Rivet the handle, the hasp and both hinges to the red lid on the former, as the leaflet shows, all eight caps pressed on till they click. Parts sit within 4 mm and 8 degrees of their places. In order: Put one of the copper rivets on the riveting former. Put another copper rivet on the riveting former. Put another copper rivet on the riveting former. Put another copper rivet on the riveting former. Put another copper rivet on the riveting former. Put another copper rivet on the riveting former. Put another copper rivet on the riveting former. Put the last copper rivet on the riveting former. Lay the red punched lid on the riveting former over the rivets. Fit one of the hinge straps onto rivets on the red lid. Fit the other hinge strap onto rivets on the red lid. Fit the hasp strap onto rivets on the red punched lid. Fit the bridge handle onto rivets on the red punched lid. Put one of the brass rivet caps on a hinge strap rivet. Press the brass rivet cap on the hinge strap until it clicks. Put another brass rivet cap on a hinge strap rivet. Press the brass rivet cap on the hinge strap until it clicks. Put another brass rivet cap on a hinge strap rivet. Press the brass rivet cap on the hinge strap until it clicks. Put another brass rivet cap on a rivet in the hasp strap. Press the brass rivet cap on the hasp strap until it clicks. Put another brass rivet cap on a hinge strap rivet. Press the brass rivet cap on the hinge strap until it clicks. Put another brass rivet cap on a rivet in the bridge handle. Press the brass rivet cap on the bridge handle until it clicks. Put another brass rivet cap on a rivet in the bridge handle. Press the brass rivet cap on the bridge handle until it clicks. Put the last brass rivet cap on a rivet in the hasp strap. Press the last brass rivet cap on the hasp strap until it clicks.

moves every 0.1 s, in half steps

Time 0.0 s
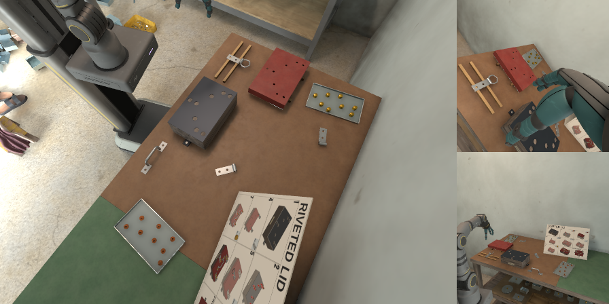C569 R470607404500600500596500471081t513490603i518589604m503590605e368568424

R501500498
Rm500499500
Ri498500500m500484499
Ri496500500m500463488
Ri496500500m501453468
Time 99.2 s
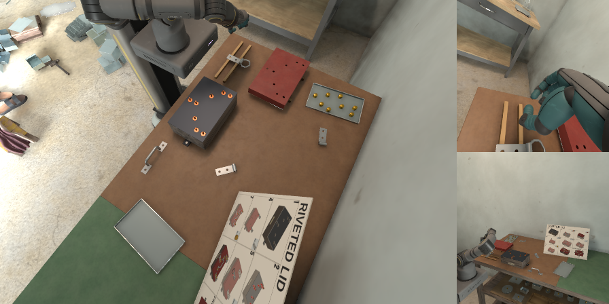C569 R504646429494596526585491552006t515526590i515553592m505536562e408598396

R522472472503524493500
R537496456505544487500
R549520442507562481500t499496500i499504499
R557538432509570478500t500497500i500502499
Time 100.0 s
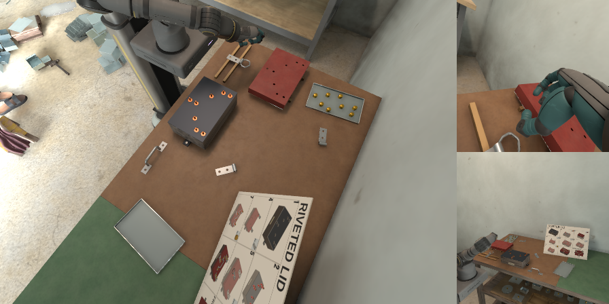C569 R519650414525593528596474500019t514517591i514561591m505536562e407593402

R563550426508576475500t499494500i499506500
R560552429508576475500t500497500i500502500
R550552438506566479500t499495500i499505500
R539552451502550484500t500497500
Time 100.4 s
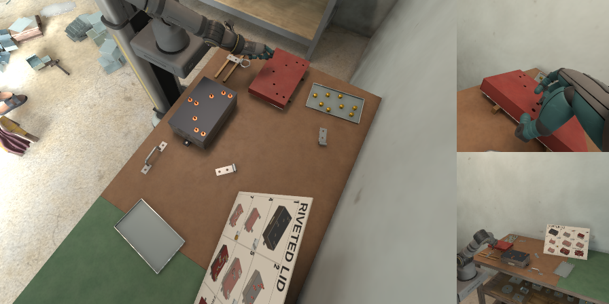C569 R529658404545587519586464464026t513513591i513566591m505536562e419584404

R524538466500532489500
R512524481
hold
hold
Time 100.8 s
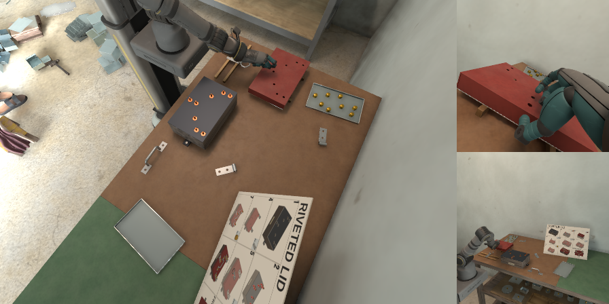C569 R532662400551585513578460453029t513511591i513568591m505536562e427583403

hold
hold
R506502491
R511504483499502502500
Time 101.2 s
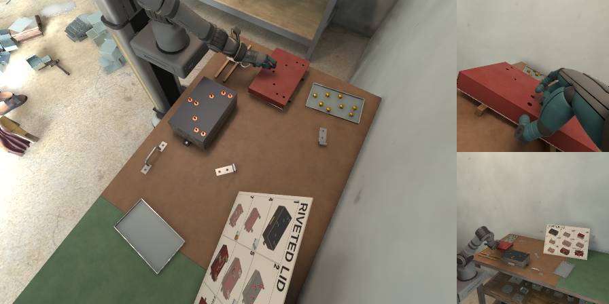C569 R532663399551585513578460452029t513510591i513568591m505536562e427583403

R512510485
R509516493
R506520500
R505522504
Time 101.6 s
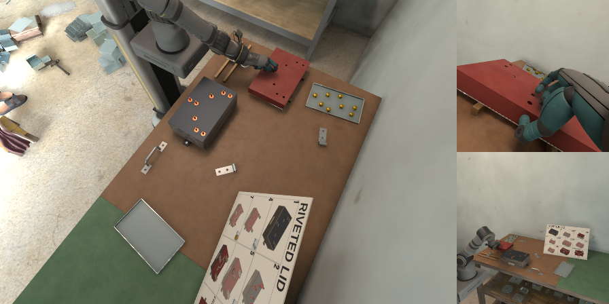C569 R534665398551585512578460452029t513510591i513568591m505536562e430584402

hold
R501510503
hold
Rt500503500i500497500
Rt500506500i500495500
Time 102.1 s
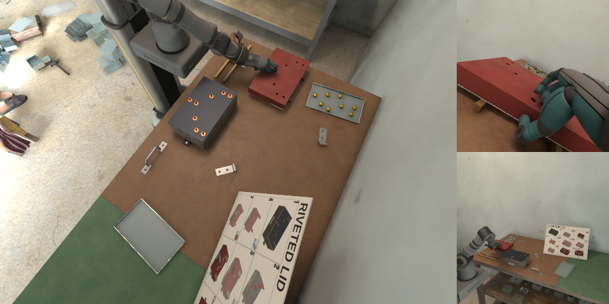C569 R534666398551585512578460452029t513511591i513568591m505537562e431585401

Ri501495500
Rt500500499i500499500
Rt500504499i500496499m500500499
hold
Rm500500498
Ri500495499
Rt500505499i501495499
Rt500506499i501494499m501500499
hold
Rt500507499i501492499m500500499
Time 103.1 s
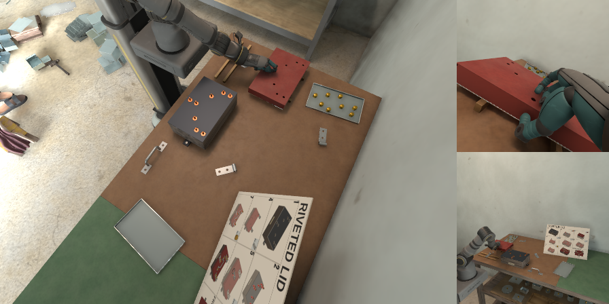C569 R534667398551585512578460452026t513513591i513566591m506537559e431585401

R502494501
R502486501t500509498i501491498m500500499
R502474501
R501458498t501510498i502490497m500500498
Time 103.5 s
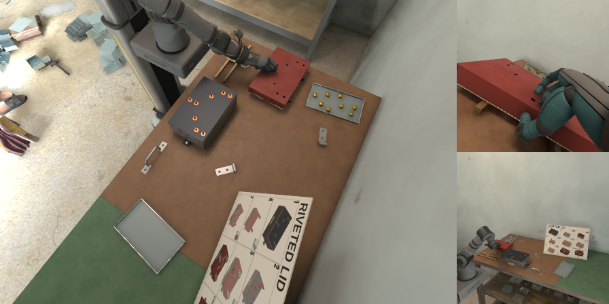C569 R534665399550586512578461452025t514513591i513566592m505537558e431584402

R493438495t500510498i502488496
R485422490500500500500t500511498i502487495
R469410481t500512497
R451408472i502486494
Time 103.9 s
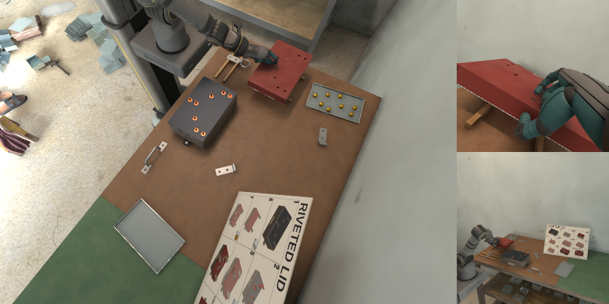C569 R531654397550586512579461452025t514513591i513565593m505537557e425580409

R429420461499500502500
R411436452501500503500t500514497m500500499
R400456443t500514496i503485493
R394472441
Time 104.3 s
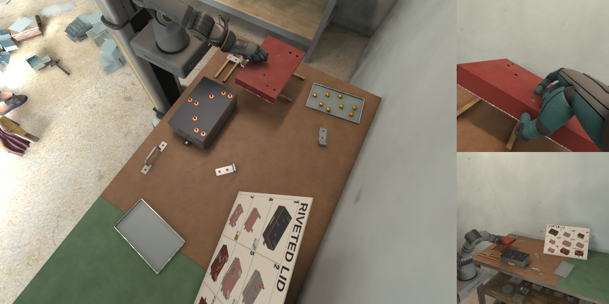C569 R519645390549586513579463451025t514514591i513565593m505537556e408581414

R390484440502500501500t501516496i503483493
R389492439501500503500
R389494439t501517495i503482492m500501499
R389496439
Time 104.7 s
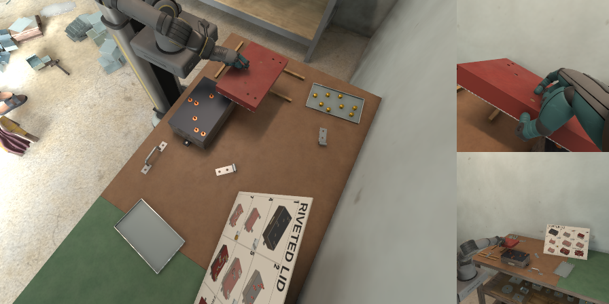C569 R503643381547587513579464451025t514514591i513565593m505537555e392591417

R390496440501500503500t500518494i503481491
R389496437
R390496440t501519494i504480490m500500499
R389496437501500503500
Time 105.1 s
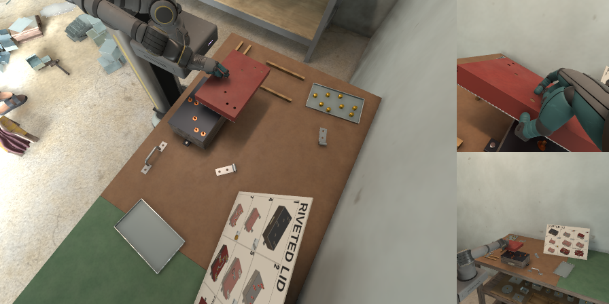C569 R487642372546587514580465451025t514514591i513565593m505538555e382601422

R390496440t501520493i504479489
R390498440
R396500442501500503500t501522492i504478488m500500499
R405504447
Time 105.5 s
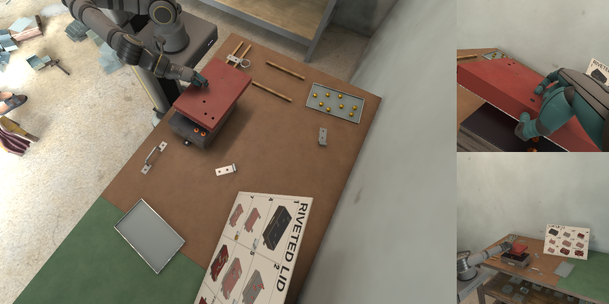C569 R470642363545588514580467450025t514514592i513565592m505538554e377609426

R428518459
R455530474t500520493i504479490m500500499
R478530485t500519493i504480490
R491522494i504481491
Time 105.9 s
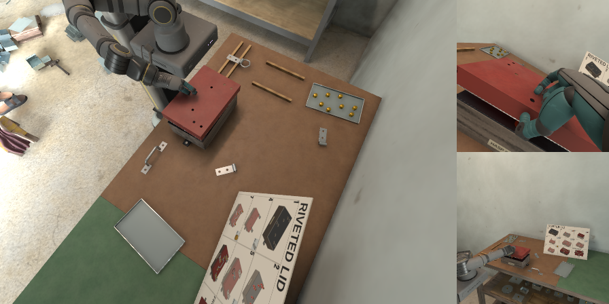C569 R463646358545588514580467450025t514514592i513565593m505538553e375613426

R497512497t500518494
Rt500517494
hold
Ri502482491
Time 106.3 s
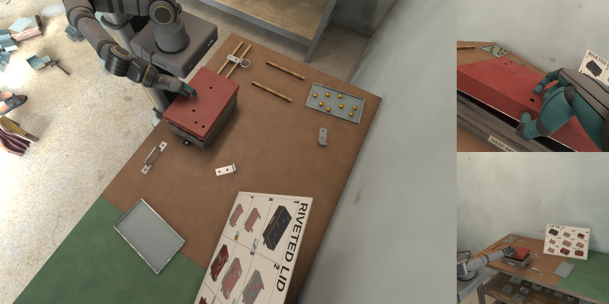C569 R462647358544588514581468450025t513514592i515565593m505538553e375614426

hold
hold
hold
hold
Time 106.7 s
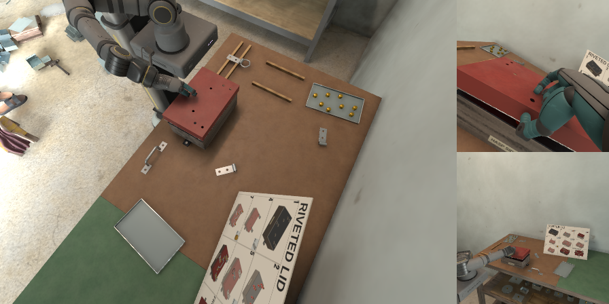C569 R463647358544588514581468450025t513514592i514565593m505538553e375614426

R504496500
hold
hold
hold
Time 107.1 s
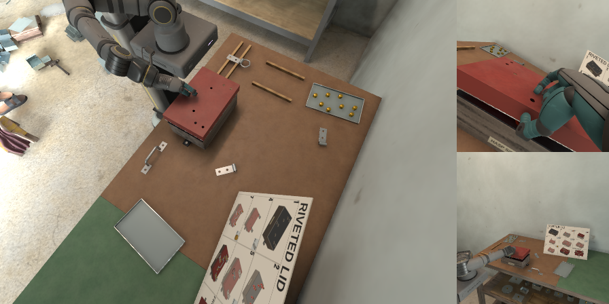C569 R463647358544588514581468450025t513514592i514565593m505538553e375613426

hold
R502504501501500498500
R502510501503500497500
R500516500
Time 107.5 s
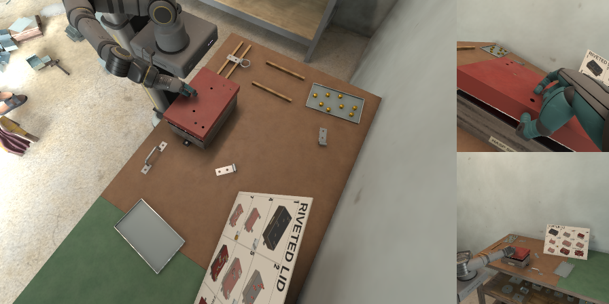C569 R463648358545588515580468450025t513514592i514565593m505538553e375614426

R500516500
R499514497t502517494
R496512499
R496514499500500496500
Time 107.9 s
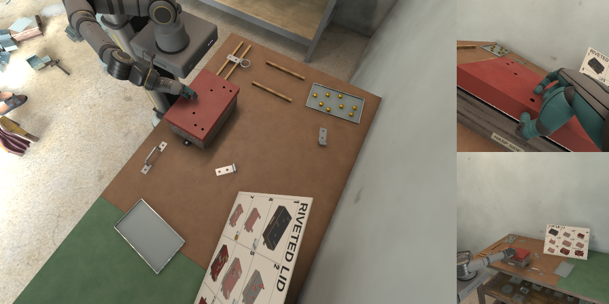C569 R463650358545588516580468450025t514514592i514565593m505538553e375615425

R496516499498502493500
R498518499499502491500
R500518500499500491500
R502514501500500494500
